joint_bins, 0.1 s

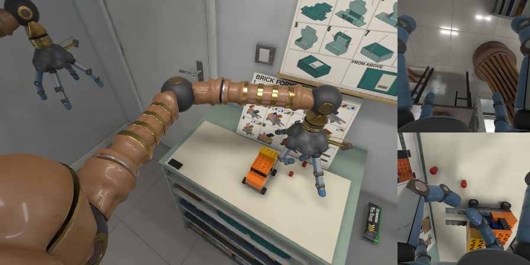R joints 30 86 90 92 94 91 -29, 265 -872 105, 0 1 -100, 6 100 1, 21, tips 0 -20 162, 140 0 163, 0 20 161, -144 0 159. L joints 3 104 -85 64 -79 100 -28, 746 -119 334, 0 0 -100, 0 -100 0, 195, tips 0 110 179, 110 0 179, 0 -110 179, -110 0 179. Torso joints 307. Base. Camera -73 -448 748, 69 -14 -71, -29 -95 -9

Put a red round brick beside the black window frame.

128 125 131 127 131 125 128 24 128 128 128 126 128 129 128 128 128 128 128 128 128 128 128 128 128 128 128 255 128 128 128 128 128 128 128 128 128 128 128 128 128 128 128 128
